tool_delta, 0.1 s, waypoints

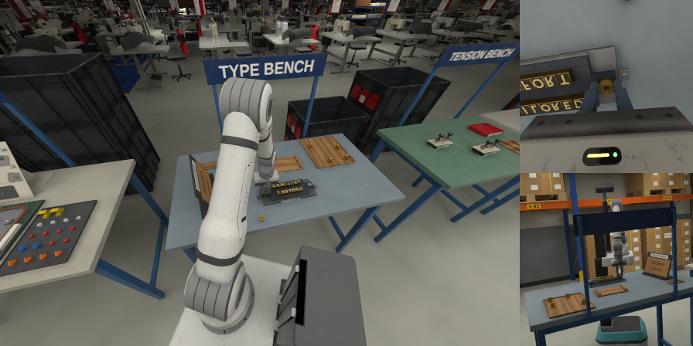R 29 698 551, 0 100 0, -99 0 -17, 25. Base. Head -77 46. Camera 747, 0 72 70, 100 0 0

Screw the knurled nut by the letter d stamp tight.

R500500500500500499510 E503500
